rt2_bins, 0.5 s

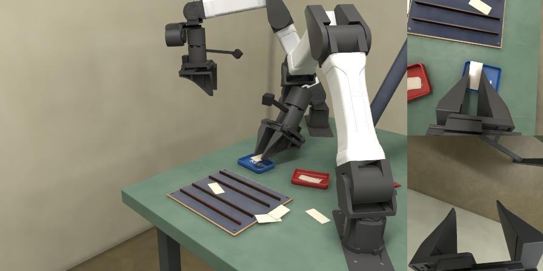R 399 -296 915, -4 0 -100, 3 100 0, 75. L 239 33 840, 39 44 -81, 75 -66 0, 21. Camera 237 858 1212, 16 -92 -37, -99 -16 -2

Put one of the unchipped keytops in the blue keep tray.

0 128 128 128 128 128 128 0 125 124 118 133 125 122 190
